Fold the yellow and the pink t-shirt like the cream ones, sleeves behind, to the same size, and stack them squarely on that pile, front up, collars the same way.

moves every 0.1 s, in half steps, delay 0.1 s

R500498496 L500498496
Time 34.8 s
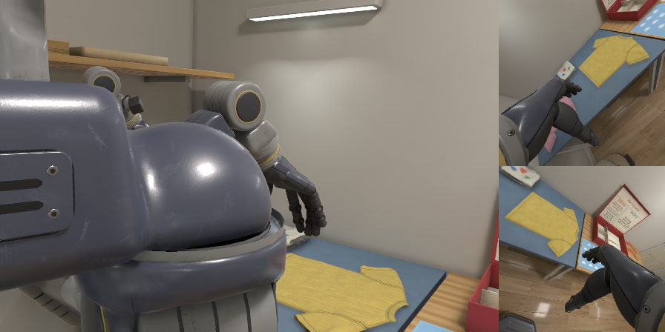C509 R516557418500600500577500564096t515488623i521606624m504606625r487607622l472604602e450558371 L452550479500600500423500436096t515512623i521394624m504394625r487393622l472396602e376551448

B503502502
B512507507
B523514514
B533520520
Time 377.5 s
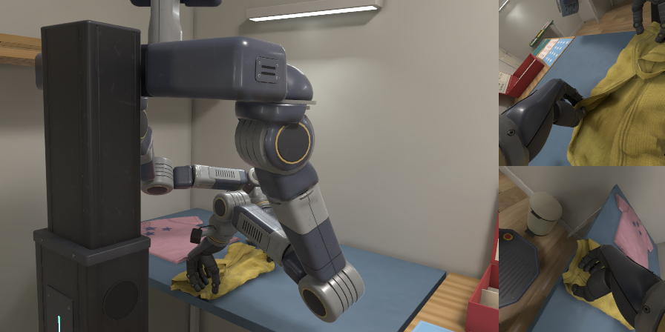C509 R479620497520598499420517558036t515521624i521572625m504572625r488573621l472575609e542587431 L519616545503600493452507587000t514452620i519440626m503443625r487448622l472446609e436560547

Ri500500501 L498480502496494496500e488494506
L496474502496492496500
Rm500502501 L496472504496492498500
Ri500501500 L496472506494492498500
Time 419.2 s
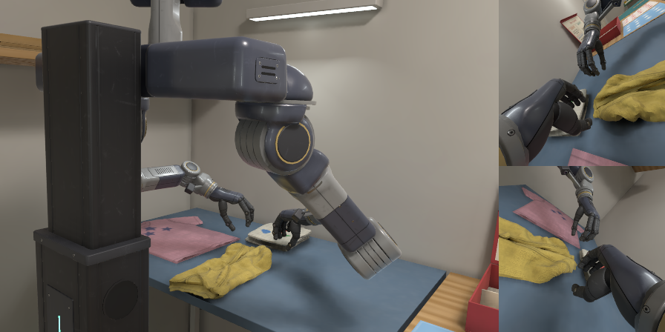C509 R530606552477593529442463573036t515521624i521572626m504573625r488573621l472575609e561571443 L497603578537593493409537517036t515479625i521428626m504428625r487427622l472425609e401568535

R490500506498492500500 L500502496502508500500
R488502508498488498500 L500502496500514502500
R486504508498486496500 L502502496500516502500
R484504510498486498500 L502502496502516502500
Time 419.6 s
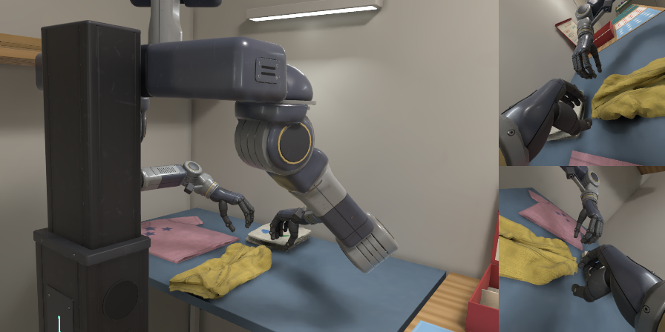C509 R527607554477594526436465568036t515521624i521572626m504573625r488573621l472575609e561569448 L497604577535593490410537525036t515479625i521428626m504428625r487427622l472425609e404566537

R486506510498484498500 L500504494502518502500e516482522
R486510508498484498500 L500504494502518502500
R488510508498486498500 L502502496502516504500
R488512506498486498500 L502502494502516504500
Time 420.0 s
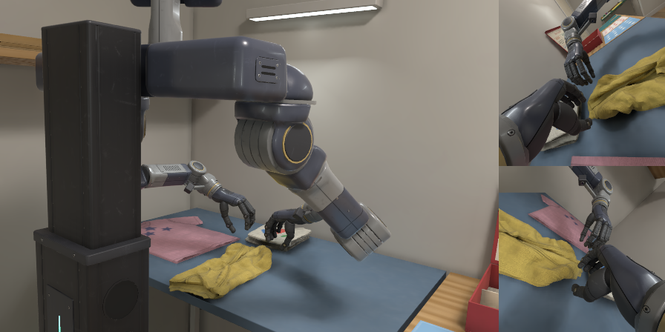C509 R524609557475595521428468561036t515521624i521572626m504573625r488573621l472575609e559566456 L498605577532594487414534537036t515479625i521428626m504428625r487427622l472425609e407563541

R488512506498488498500 L502502494502518502500
R490516506500492498500 L502504494500518502500
R490522504500496500500 L502504494500516502500
R492528502500498500500 L502502494502516502500
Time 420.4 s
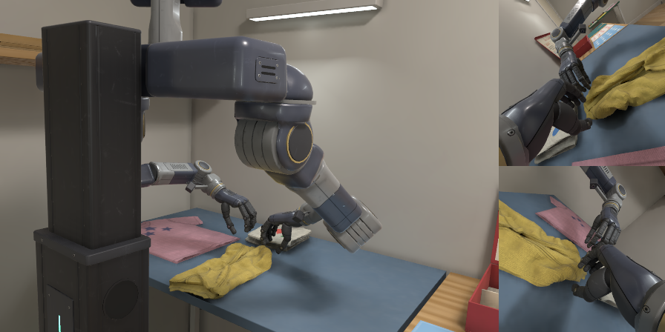C509 R522613558475595518423469556036t515521624i521572626m504573625r488573621l472575609e556565461 L498606576528594483419533549036t515479625i521428626m504428625r487427622l472425609e412561545

R494528502 L502500496502514502500
R496522500 L500500496500510502500
R498512498 L500500496500506502500
hold
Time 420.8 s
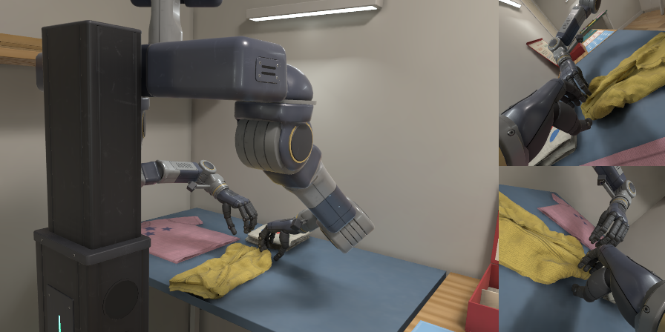C509 R521619559475595518423469556036t515521624i521572626m504573625r488573621l472575609e553566462 L498607576526595482423532555036t515479625i521428626m504428625r487427622l472425609e415559547

hold
Rt500502500i500498500m500498500r500498500l500498500
R500500498t500504500i500497500m500499500r500494500l500494500
Rt500502500i500498500m500498500r500498500l500498500
Rt500505499i500496499r500495500l500494500
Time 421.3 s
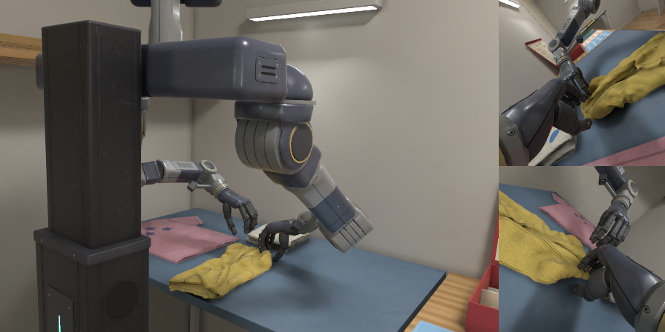C509 R521619559475595518423469556032t515524624i521570626m504572625r488569621l472571609e553566462 L498607576525595482423531555036t515479625i521428626m504428625r487427622l472425609e415559547

Rt501510498i500494498m500496499r500496500
Rt501516496i500491498m500495499
Rt500498501i500501501m501500500
Rt500500501i500499500m500499500r500498500l501498500
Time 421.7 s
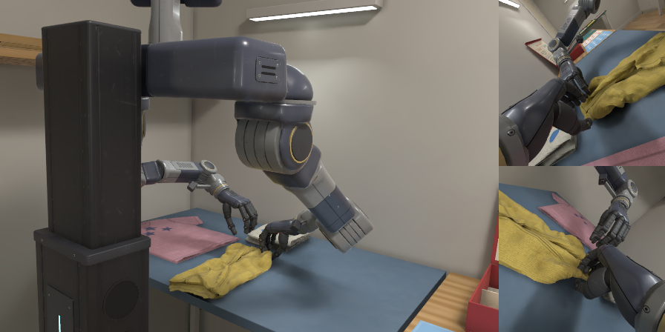C509 R521619559475595518423469556015t516535622i521563624m504567624r488565621l472567609e553566462 L498607576525595482423531555036t515479625i521428626m504428625r487427622l472425609e415559547

Rt500500501i500499500m500498500r500497500l501497500
R498498498t501509498i500494499m500496500
Rt501512496i500493498m500495499r500498500l500498500
Rt501516495i500491498m500494499r500497500l500497500
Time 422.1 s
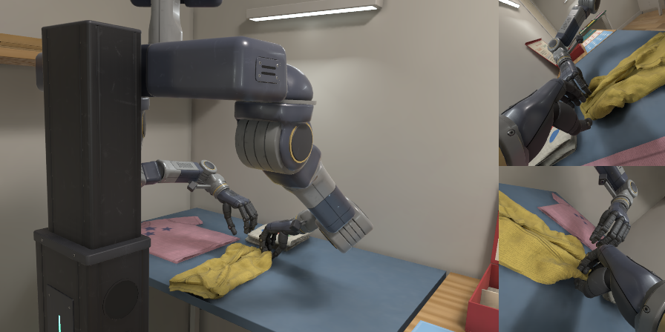C509 R521619559475595518423469556009t516539621i521560624m504565624r488562621l473564609e553566462 L498607576525595482423531555036t515479625i521428626m504428625r487427622l472425609e415559547

Rt501512496i500493498m500495499r500497500
Rm500496499l500497500
Rt501509497i499492498m500496500r500497500l500497500
hold
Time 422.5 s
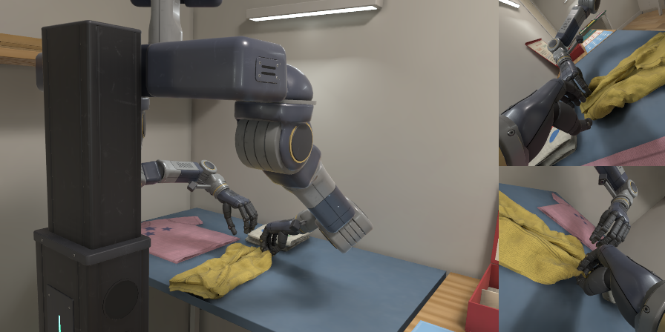C509 R521619560475595518423469556000t517544621i521558624m504559624r488559622l473560609e553566462 L498607576525595482423531555036t515479625i521428626m504428625r487427622l472425609e415559547

R498500498t501513494i499489497m500496499r500497500l500498500
Rt501515493i499488496m500496498r500497500l500497500
Rt501513494m500496499
Rt502516492i500487495r500498500
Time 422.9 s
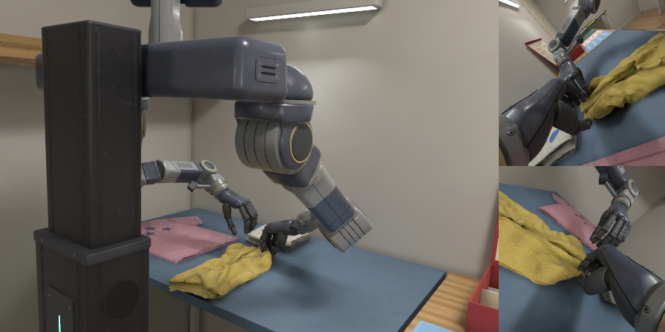C509 R520619560475595518423469556000t516544621i520558624m504557623r488556622l473558609e553566463 L498607576525595482423531555036t515479625i521428626m504428625r487427622l472425609e415559547

Rt503523488i500483493m501494498l500499500
Rt503524488i499482493r500499500l500499500
Rr500499500
Rt503524487i498481492m500493497r500498500l500498500
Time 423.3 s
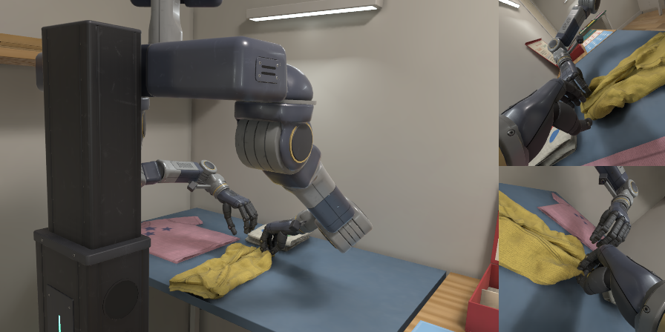C509 R520619560475595518423469556000t515545621i519558625m505556624r488554622l472556609e553566463 L498607576525595482423531555036t515479625i521428626m504428625r487427622l472425609e415559547

Rt504525487i500480492
R498498498
Rr500499500l500499500
Ri504479492m501492497
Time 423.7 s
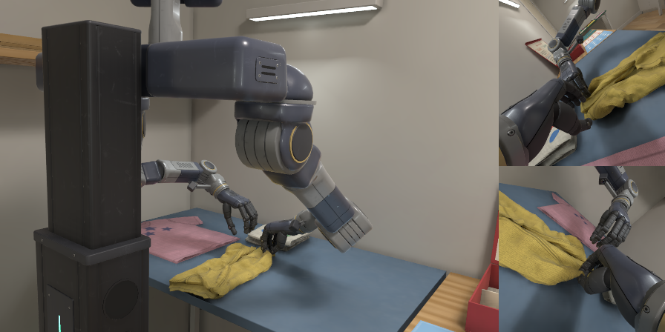C509 R520619560475595518423469556000t514545621i516559625m504556624r488553622l472555609e553566463 L498607576525595482423531555036t515479625i521428626m504428625r487427622l472425609e415559547

Rt506525486
Rt505526486r500499500l500499500
Ri499479491m500492497
Ri498479491
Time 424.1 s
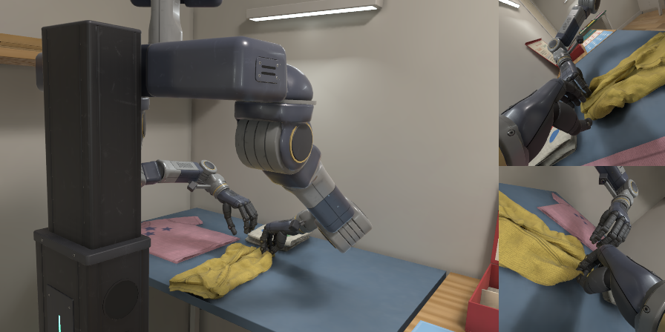C509 R520619560475595518423469556000t515545621i520558626m504556624r488552622l472553609e553566463 L498607576525595482423531555036t515479625i521428626m504428625r487427622l472425609e415559547

Rr500499500
Rm500491496l500499500
Rt504527486
L500498496
Rt504526486r500499500
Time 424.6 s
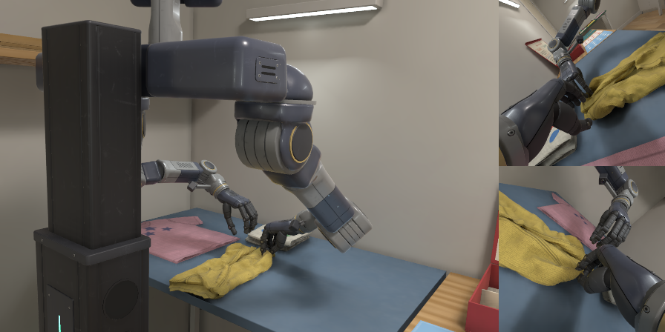C509 R520619560475595518423469556000t515546621i524556625m503556625r488551622l472552609e553566463 L498606575525595482423531555036t515479625i521428626m504428625r487427622l472425609e415559547

Ri495480491l500499500
Rm501490495
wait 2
Rt505526485
hold
L502500496
R502496496 L504504494
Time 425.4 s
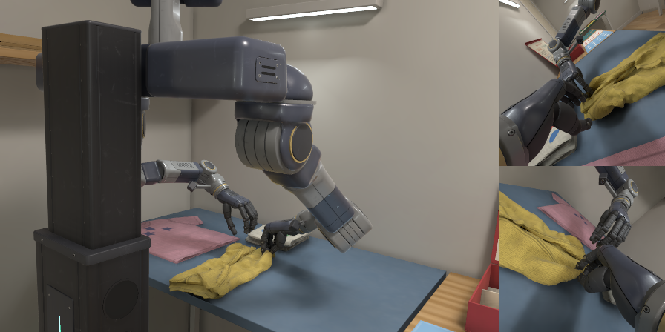C509 R520619560475595518423469556000t515547621i526554625m503556625r488550622l472552609e553566463 L498607575525595482423531555036t515479625i521428626m504428625r487427622l472425609e415559547

R504496494 L504510492
R506494492 L506514490
R506494492 L508518490502502500500
R504494492 L506520490
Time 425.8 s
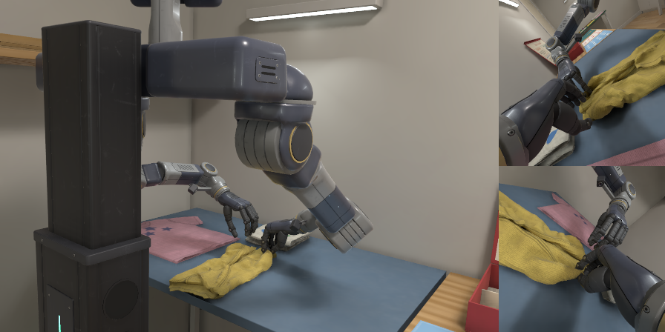C509 R521618559475595518423469556000t515547621i526554625m503556625r488550622l472552609e553566462 L499609574525595482423531556036t515479625i521428626m504428625r487427622l472425609e417561546

R504492492 L506520492
R506492492 L504518494
R506494492 L504518494e508500502
R506494494 L502520494
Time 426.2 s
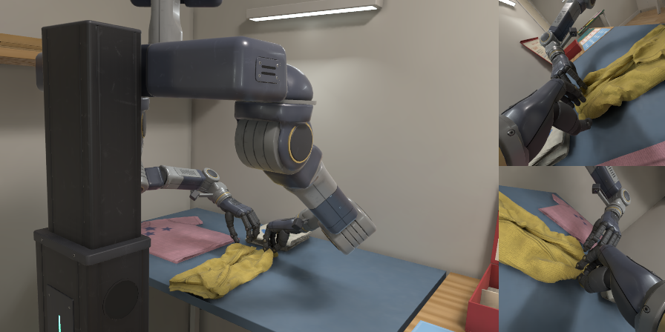C509 R522617558475595518423469556000t515547621i526554625m503556625r488550622l472552609e555566460 L500614573525595482423531556036t515479625i521428626m504428625r487427622l472425609e418562546

R506492494 L502518496
R504492494 L500516496
R502496494 L500510496
hold
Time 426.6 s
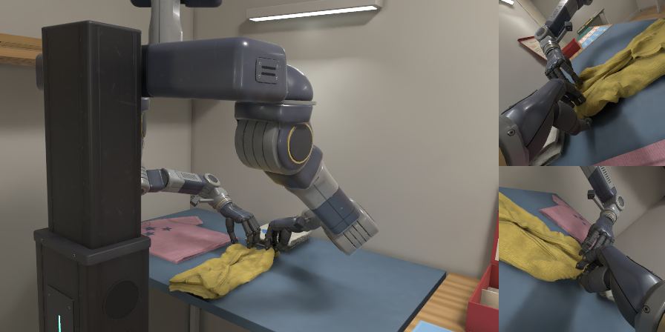C509 R523616557475595518423469556000t515547621i526554625m503556625r488550622l472552609e555566460 L501618573525595482423531556036t515479625i521428626m504428625r487427622l472425609e419563545

hold
Lt500497500i500502500r500506500l501505500
Lt500493499i500504499m500502500r500507500l501506500
Lt501487497i500507498m500503499l500506500
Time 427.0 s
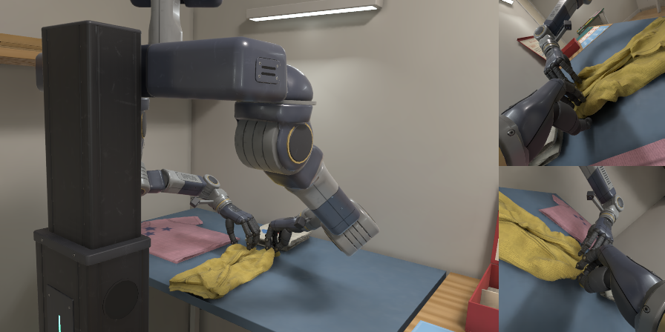C509 R523616557475595518423469556000t515547621i526554625m503556625r488550622l472552609e555566460 L501619573525595482423531556030t515474624i521431625m504429625r487432622l473430609e419563545

L502500498t501481495i499510498m500506499r500503500l500504500
Lt499503501i500499501m500501500r500498500l500498500
Lt499505502i500497501r500502500l500502500
Lt500502501i500500501m500501500r500503500l500503500
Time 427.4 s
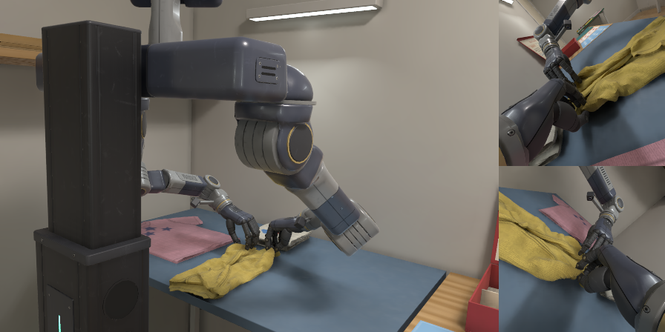C509 R523616557475595518423469556000t515547621i526554625m503556625r488550622l472552609e555566460 L501619573525595482423531556024t515471624i521433625m504431625r487434622l472432609e419563545

Lt501492498i500505499m500503500r500504500
Lt501489497i500506498m500504499
L500498496t502483494i500510497m500506498r500502500l500502500
Lt501484494i500509497m500506498r500502500
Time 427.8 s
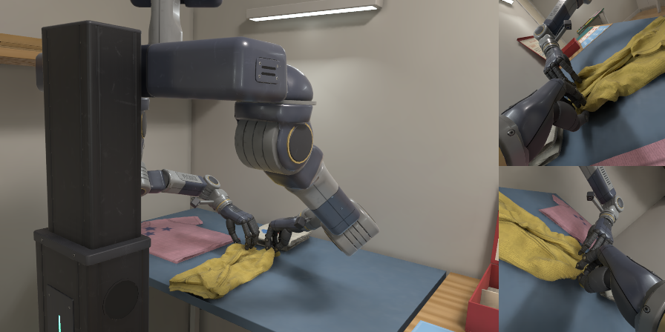C509 R523616557475595518423469556000t515547621i526554625m503556625r488550622l472552609e555566460 L501619573525595482423531556006t516459621i521440623m504435624r487437622l472435609e419563545

Lt501485494i500509498m500506499r500502500l500502500
Lt501487494i499509497m500504499r500502500l500502500
Lt502486493i499511496m500504499r500503500l500503500
Lt502484493i499513496m500505499r500503500l500503500
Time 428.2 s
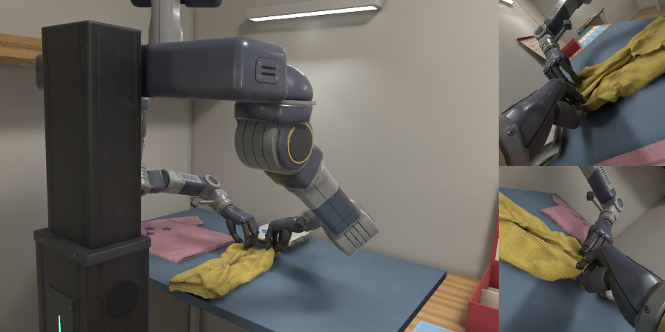C509 R523616557475595518423469556000t515547621i526554625m503556625r488550622l472552609e555566460 L501619573525595482423531556000t516453619i521441624m504440623r487440622l472438609e419563545

L502500496t503483492i500514495
Lt503482491i499515495m501505499r500502500l500502500
Lt503480490i499517494m501506498r500503500l500502500
Ll500502500
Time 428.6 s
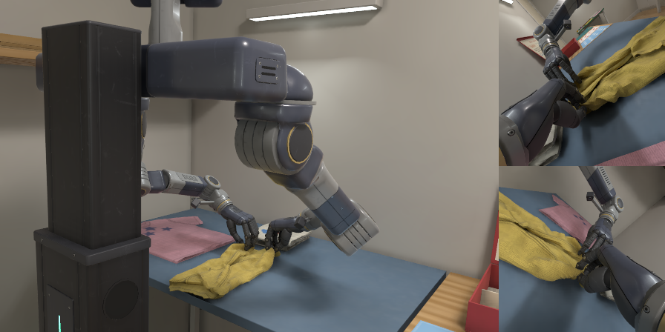C509 R523616557475595518423469556000t515547621i526554625m503556625r488550622l472552609e555566460 L501619573525595482423531556000t516452619i521440625m504442624r487443622l472441609e420563545

Lt503480489i499518493m500507498l500502500
Lt503479488i499519492r500502500l500502500
Lm500508497
L502498496i499520492l500502500
Lr500501500
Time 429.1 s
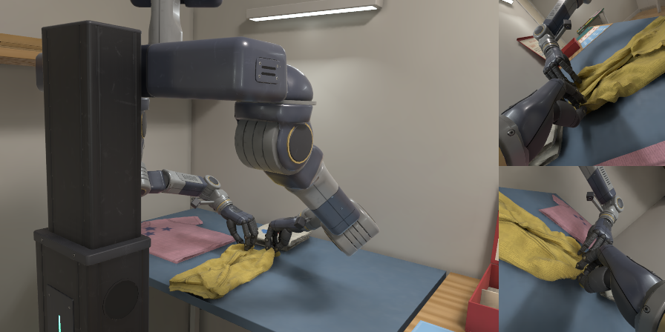C509 R523616557475595518423469556000t515547621i526554625m503556625r488550622l472552609e555566460 L502619572525595482423531556000t516452620i522441625m504443624r487446622l472444609e420563545

Lt503478488
hold
Lm501508497
Lr500501500
Li499521492
hold
R502498496 L498496498l500501500
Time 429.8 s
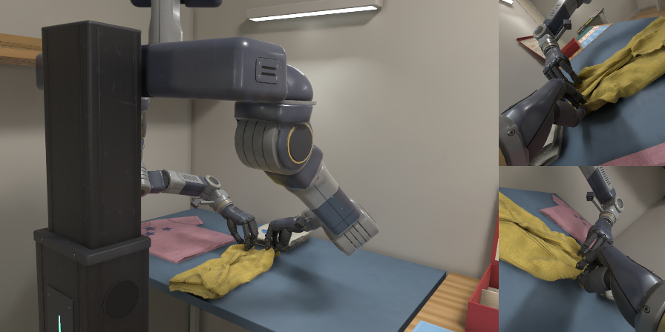C509 R523616557475595518423469556000t515547621i526554625m503556625r488550622l472552609e555566460 L502619572525595482423531556000t517451620i525442625m504443625r487447622l472445609e420563545

R504498494500502498500 L496496500500498500500t503477487m501509496r500501500
R506496492500504498500e510496494 L494494500500498502500
R506494490500504500500 L494494500500498502500
R508494490498504500500 L492492502502496502500l501501500
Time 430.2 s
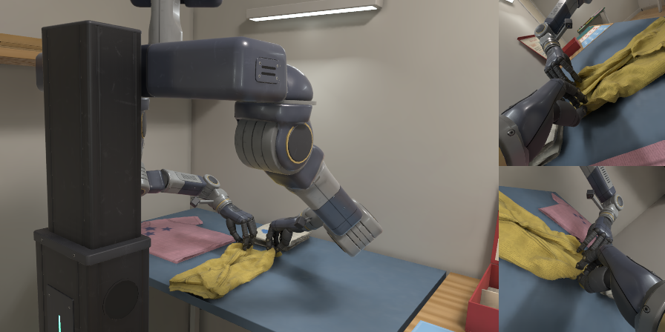C509 R525616556476595519424470558000t515547621i526554625m503556625r488550622l472552609e557566458 L500618573525595482422530555000t517451620i526442626m505443625r487448622l472445609e419563545

R508496490498504498500 L492492502
R508496492500504498500 L492494502500498500500
R506496490500504500500 L494494502500496502500
R506496490498504500500 L494494502
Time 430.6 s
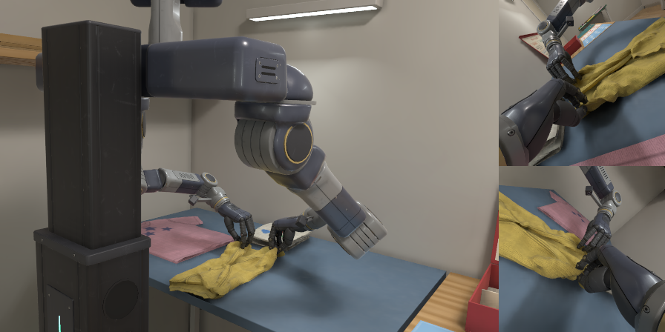C509 R526615555477596518426471560000t515547621i526554625m503556625r488550622l472552609e558567455 L499617574524596483421529553000t517451620i526442626m505443625r487448622l473446609e416563545

R508496490498504498500 L492492502502498502500
R508496490500504498500 L492492502502498500500
R508496490500504500500 L492494500500496500500
R508496492500506500500 L492494500500496502500
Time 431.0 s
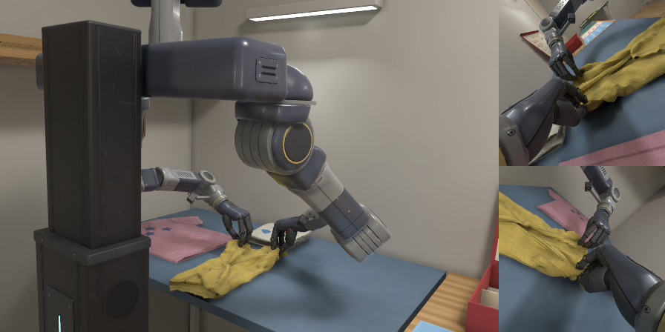C509 R528614553479596518428472563000t515547621i526554625m503556625r488550622l472552609e560567453 L497616575524596485419529552000t517451620i526442626m505443625r487448622l473446609e415563544

R506494492500504498500 L492494502
R508494490498504498500 L494492502502498502500
R510496490 L494492502502496502500
R508496490500504500500 L492494502
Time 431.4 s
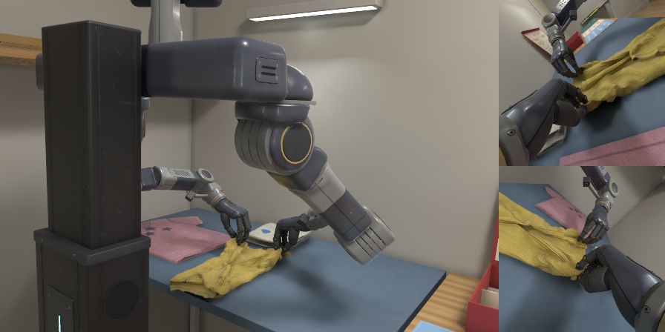C509 R530614552480596518429473565000t515547621i526554625m503556625r488550622l472552609e561568451 L495615576523596486418527550000t517451620i526442626m505443625r487448622l473446609e413562544

R506496490500504498500 L492494502500498500500
R508496492498504498500 L492492502500496500500
R508496492498504500500 L492492502502496502500
R506494490500504500500 L492494502
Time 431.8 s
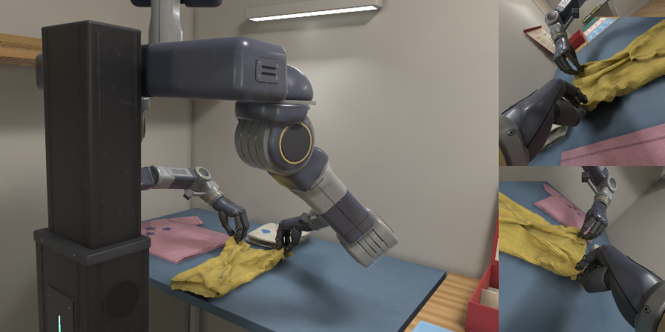C509 R532613550482597518432474568000t515547621i526554625m503556625r488550622l472552609e562568448 L493614577522597487416526548000t517451620i526442626m505443625r487448622l473446609e411562543

R506496490500506498500 L494494500500498502500e494492504
R508496490 L494494500500496502500e494492504
R508496490498504500500 L492492502
R508496492498504500500 L492492504502498500500
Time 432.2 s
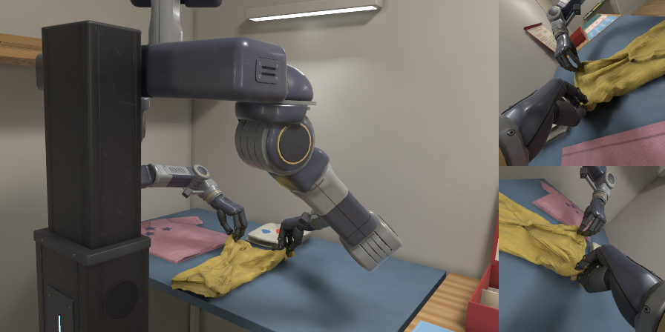C509 R534612548483597518434475571000t515547621i526554625m503556625r488550622l472552609e563569446 L492613578522597487415525547000t517451620i526442626m505443625r487448622l473446609e409561544

R506496492500504498500 L494494502502498500500
R504496492 L496496500500498502500
R504498494 L496496500500498502500
hold
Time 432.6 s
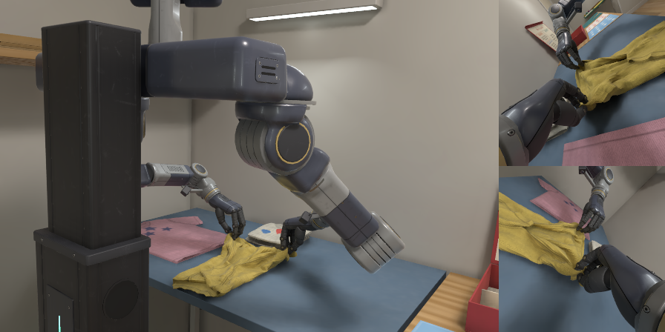C509 R535612547484597518435476572000t515547621i526554625m503556625r488550622l472552609e563569444 L491612579521597488414524545000t517451620i526442626m505443625r487448622l473446609e408561544

R500498498 L500498498
hold
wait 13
R500502496 L498500498
R502504494 L496504498
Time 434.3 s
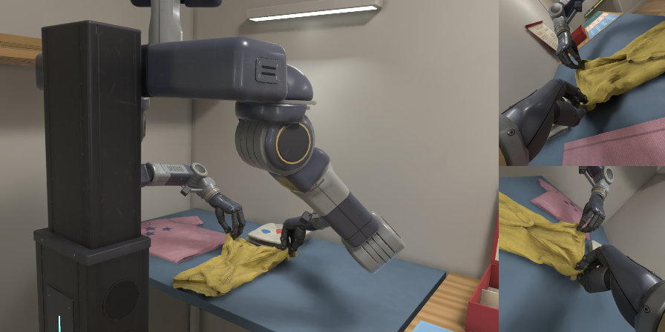C509 R535612547484597518435476572000t515547621i526554625m503556625r488550622l472552609e563569444 L491612579521597488414524545000t517451620i526442626m505443625r487448622l473446609e408561543

R504506492498502500500 L494506498
R502506492498500498500e506494500 L494506498502500502500
R502506492498500498500 L494508500
R504506492 L496508500
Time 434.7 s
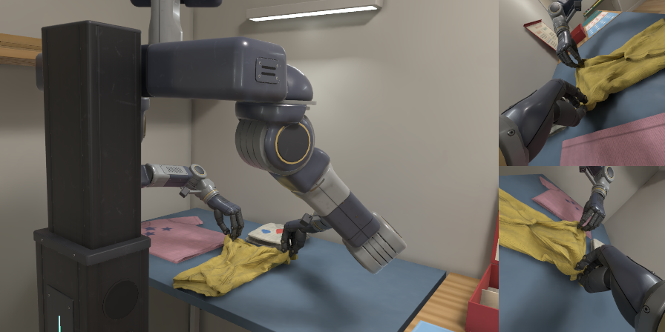C509 R536614546485597517435478573000t515547621i526554625m503556625r488550622l472552609e564569444 L489614579520597489414523545000t517451620i526442626m505443625r487448622l473446609e408561543

R502508492 L496506498502500502500
R504508492498500498500 L494506498
R504508492 L494508500
R502506492 L494508500
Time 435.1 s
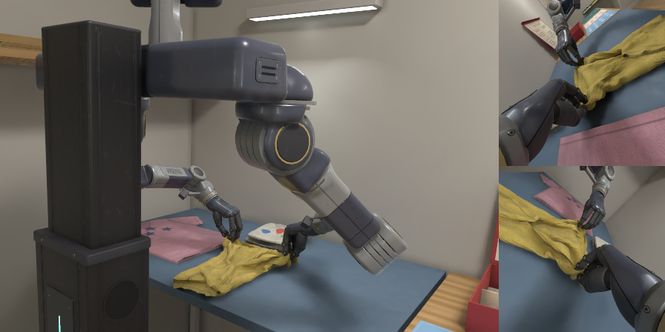C509 R536616545486598516435479573000t515547621i526554625m503556625r488550622l472552609e563569443 L488616579519598490414522546000t517451620i526442626m505443625r487448622l473446609e408562543

R502506492 L496506498502500502500
hold
hold
L498498498
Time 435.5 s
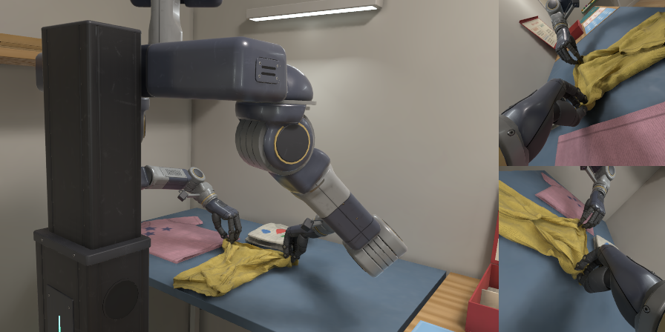C509 R537617544486598516435479573000t515547621i526554625m503556625r488550622l472552609e563570442 L488617580519598491414521546000t517451620i526442626m505443625r487448622l473446609e408562542

R500500498
hold
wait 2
R498490498498500498500
R496480500
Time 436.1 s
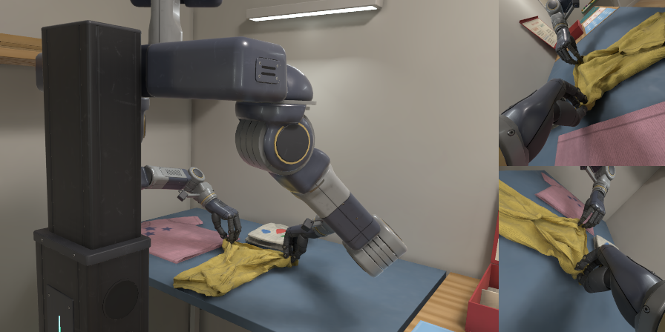C509 R537617544486598515435479573000t515547621i526554625m503556625r488550622l472552609e564569442 L488617580519598491414521546000t517451620i526442626m505443625r487448622l473446609e408562542

R494478506496500496500
R492480510494498494500
R488484512492498494500
R486486516492498492500
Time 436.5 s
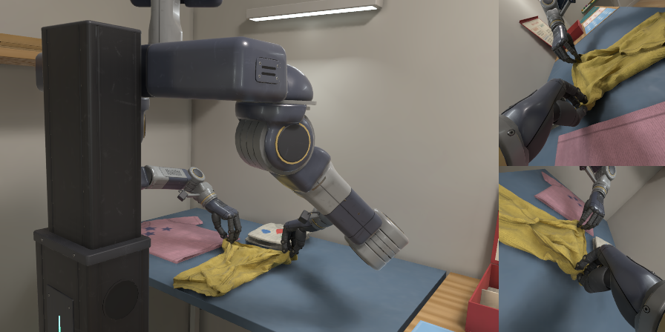C509 R535612546490599510433486573000t515547621i526554625m503556625r488550622l472552609e565565447 L488617580519598491414521546000t517451620i526442626m505443625r487448622l473446609e408562542

R484486518490498490500
R482488520490498488500
R480492522488498488500
R480496522488498488500
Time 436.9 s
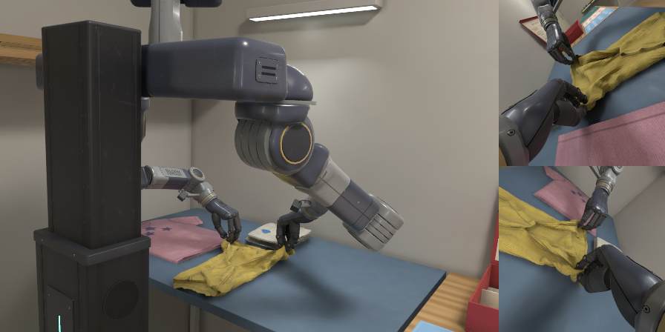C509 R532610551497600503431496573000t515547621i526553625m503556625r488550622l472552609e564559457 L488617580519598491414521546000t517451620i526442626m505443625r487448622l473446609e408562542

R480498522488498488500
R480500522488496488500
R482502522488496488500e474466554
R482504522488498488500
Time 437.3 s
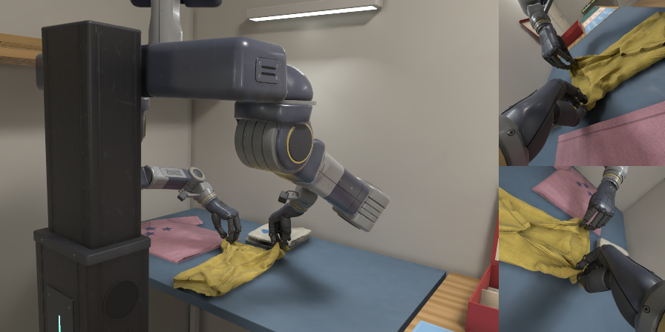C509 R528611556507600493430510571000t515547621i526553625m503556625r488550622l472552609e559552469 L488617580519598491414521546000t517451620i526442626m505443625r487448622l473446609e408562542

R484506518490498490500
R484508514492498490500
R488510512494498492500
R490512510494498494500
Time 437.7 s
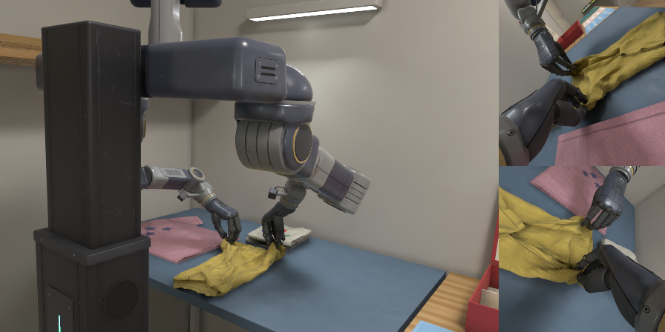C509 R524612560515598486430521568000t515547621i526553625m503556625r488550622l472552609e552548477 L488617580519598491414521546000t517451620i526442626m505443625r487448622l473446609e408562542

R494516506496500496500
R496516502
R498510498500500498500
hold
